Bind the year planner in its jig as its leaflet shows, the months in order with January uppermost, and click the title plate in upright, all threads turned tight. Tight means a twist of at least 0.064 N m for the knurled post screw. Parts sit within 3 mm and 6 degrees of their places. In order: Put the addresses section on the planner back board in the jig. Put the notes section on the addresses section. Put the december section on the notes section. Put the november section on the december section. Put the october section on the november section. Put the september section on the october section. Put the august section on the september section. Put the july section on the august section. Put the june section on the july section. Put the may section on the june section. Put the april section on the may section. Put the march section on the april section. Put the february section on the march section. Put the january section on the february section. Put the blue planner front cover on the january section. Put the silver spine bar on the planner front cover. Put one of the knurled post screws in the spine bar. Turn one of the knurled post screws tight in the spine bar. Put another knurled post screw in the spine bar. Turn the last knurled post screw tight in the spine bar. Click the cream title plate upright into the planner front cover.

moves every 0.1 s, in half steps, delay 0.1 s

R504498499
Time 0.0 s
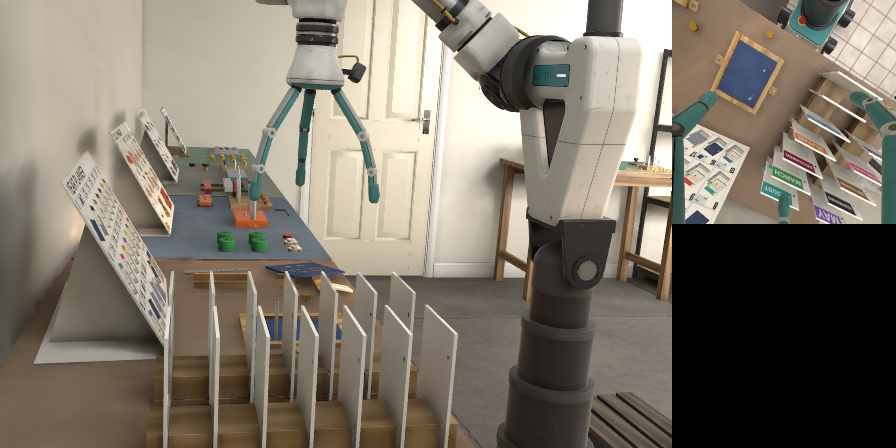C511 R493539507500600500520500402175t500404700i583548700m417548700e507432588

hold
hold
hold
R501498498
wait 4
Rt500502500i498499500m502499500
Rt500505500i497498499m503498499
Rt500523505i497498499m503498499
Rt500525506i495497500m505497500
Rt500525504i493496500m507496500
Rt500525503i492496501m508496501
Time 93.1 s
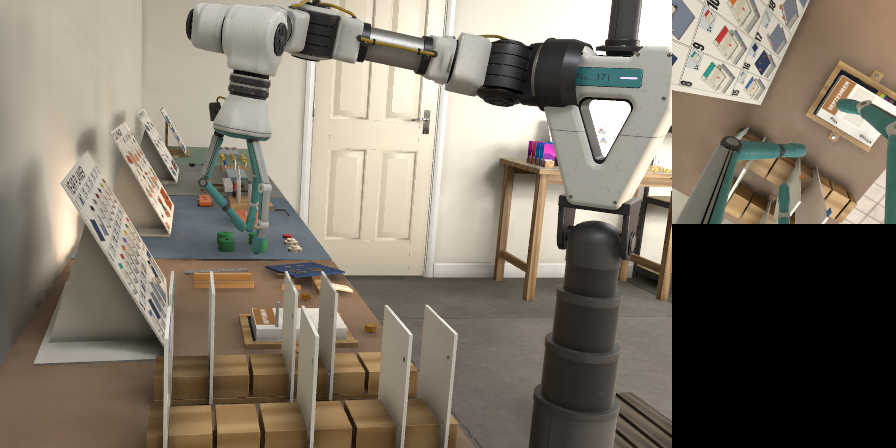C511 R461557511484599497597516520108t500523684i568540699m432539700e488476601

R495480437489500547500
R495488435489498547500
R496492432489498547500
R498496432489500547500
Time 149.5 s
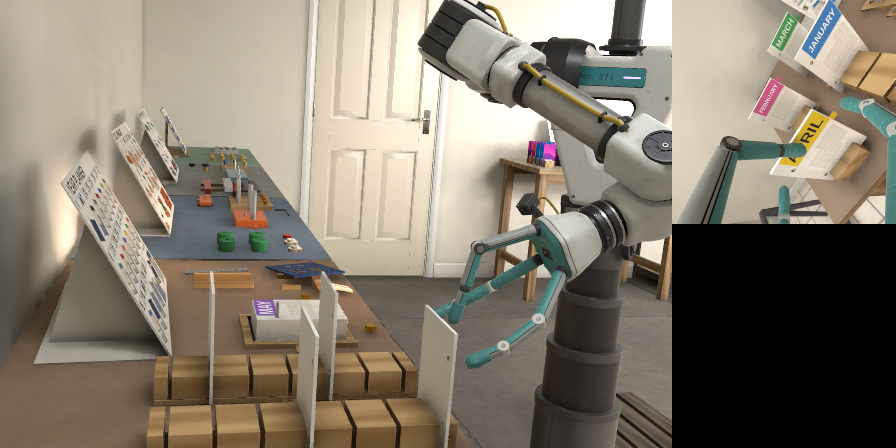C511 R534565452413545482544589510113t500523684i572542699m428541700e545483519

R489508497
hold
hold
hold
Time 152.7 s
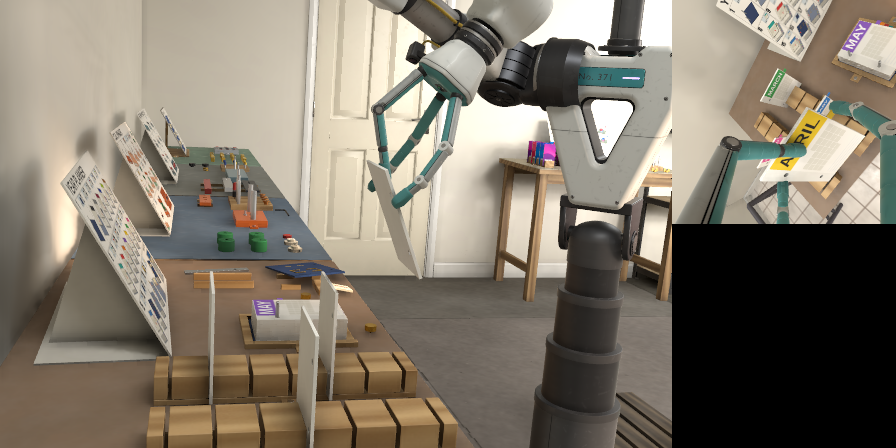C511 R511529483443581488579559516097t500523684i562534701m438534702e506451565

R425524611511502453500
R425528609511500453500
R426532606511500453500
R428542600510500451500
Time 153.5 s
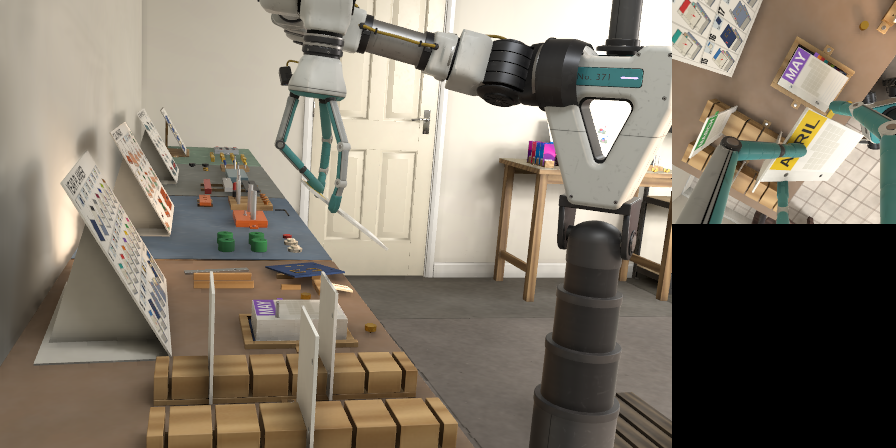C511 R489544517495600499598505520097t500523684i562534701m438534702e488473607

R441610554511502453500
R444616551509500453500
R444620549509500453500
R446620548509500453500
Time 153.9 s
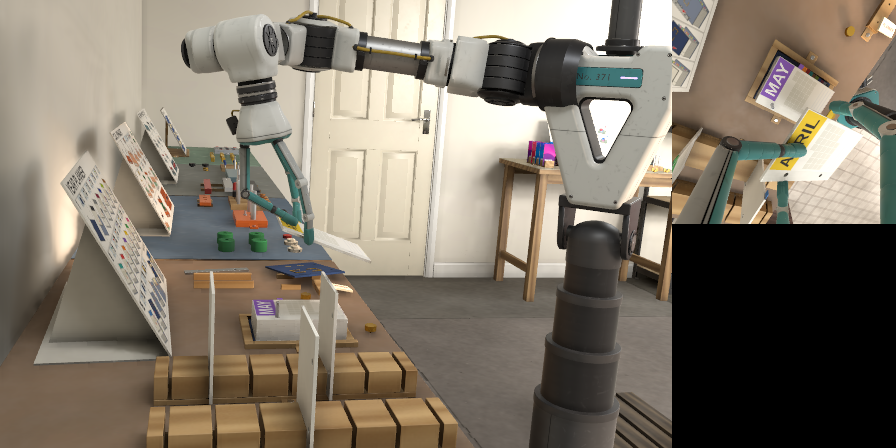C511 R480562527523597505595476519097t500523684i562534701m438533702e487484609

R451618546508500458500
R467602535505500469500
R484582522503500482500
R495550510
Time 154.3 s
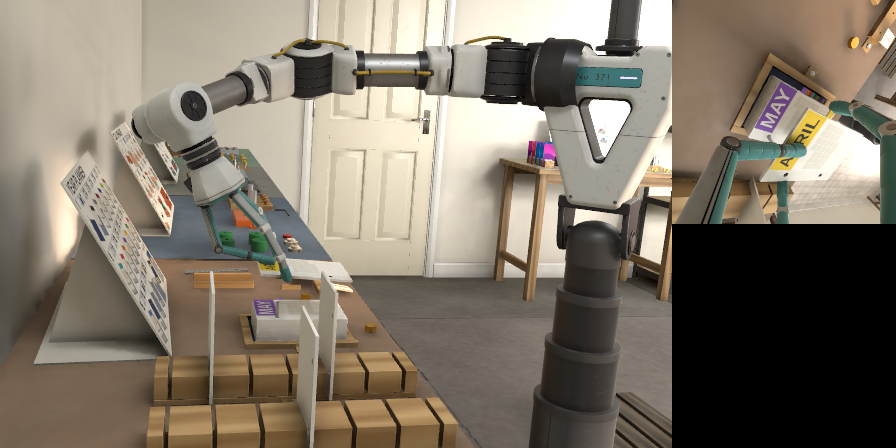C511 R473581535547588510586452518097t500524684i562534701m438533702e487496602

hold
hold
hold
hold
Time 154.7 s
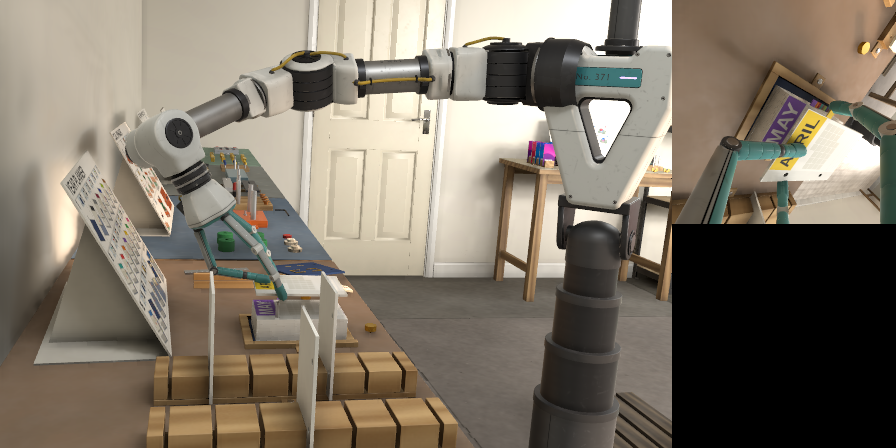C511 R472588536550586510584449517097t500524684i562534701m438533702e487500599

hold
R506504498497500503500e499498498
R508510498495498506500
R506514500495498506500
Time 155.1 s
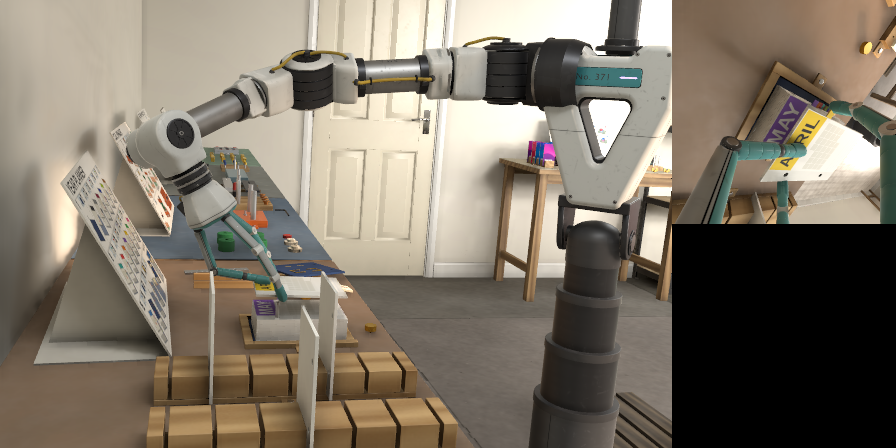C511 R472588536549587510585450518097t500524684i562534701m438533702e487500599

R504512501
R505508503
hold
R503500503
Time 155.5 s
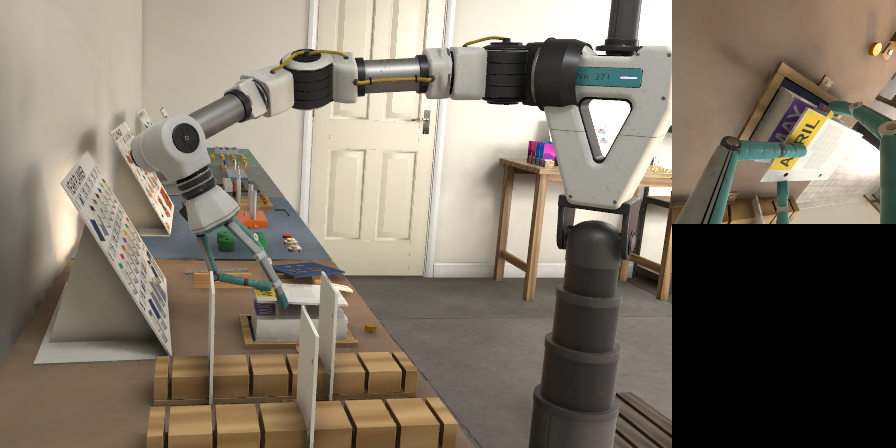C511 R472591536547588509585452519097t500524684i562534701m438533702e487499600

R501498502
R500498500
hold
R504498499
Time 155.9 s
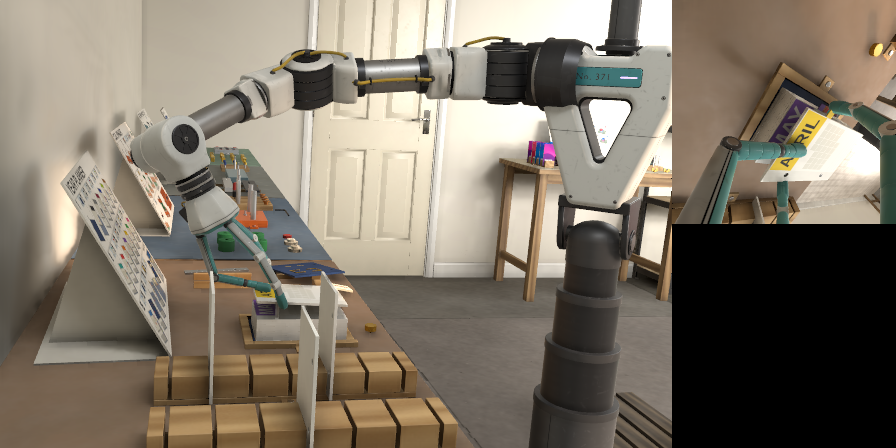C511 R472591536547588509585452519097t500524684i562534701m438534702e487500600

R506498498
hold
R506498500
hold
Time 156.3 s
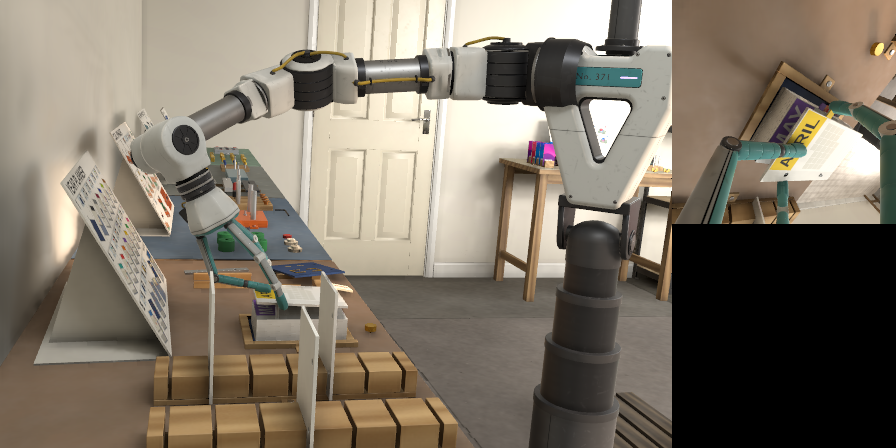C511 R472591535547588509585452519097t500524684i562534701m438533702e487500600

R505498503
R503500503
R502502501
hold
hold
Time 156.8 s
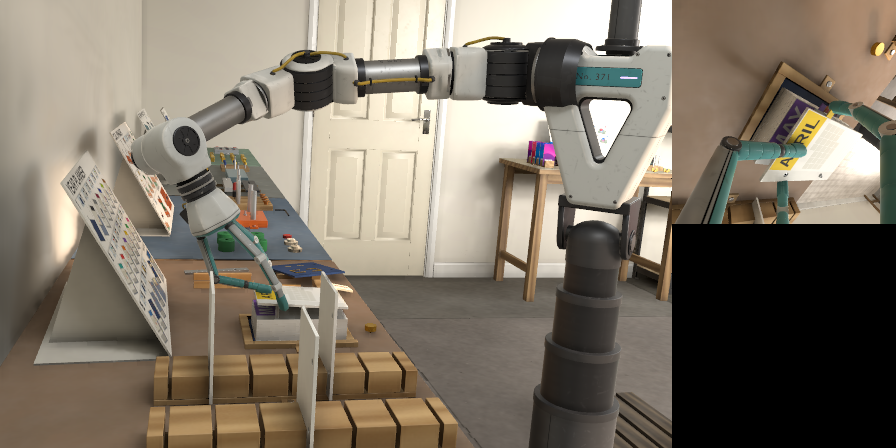C511 R473592536547588509585452519097t500524684i562534701m438533702e487500600

hold
R504502501
R505508503
R505512503
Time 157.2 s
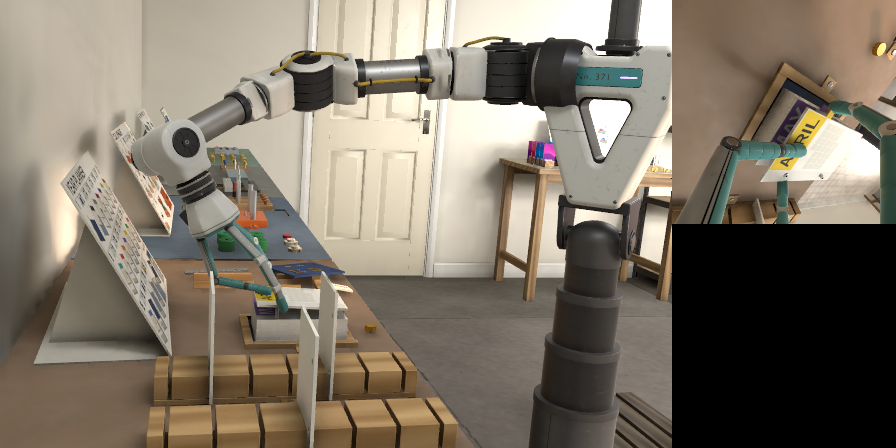C511 R473593536547588509585452519097t500524684i562534701m438533702e487500600

R504512501
R504512501
R504512501
R502510501
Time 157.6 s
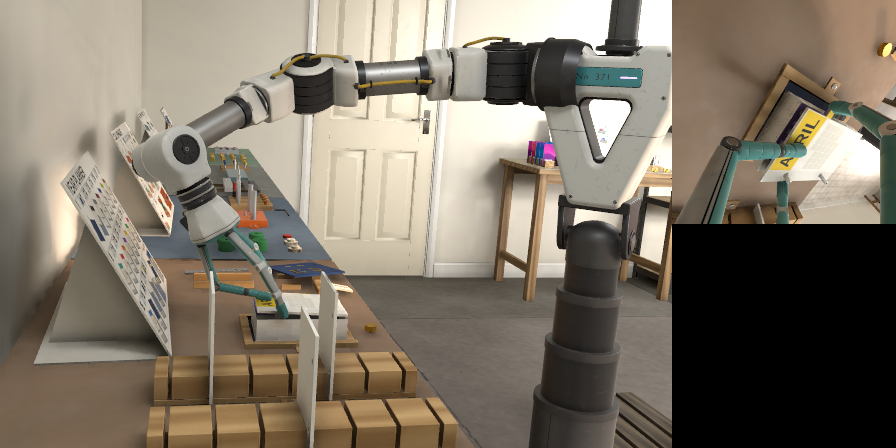C511 R473595536547588509585452519097t500524684i562534701m438533702e487501600

R502504501
hold
hold
Ri505503500m495503500
Ri506504499m493504499
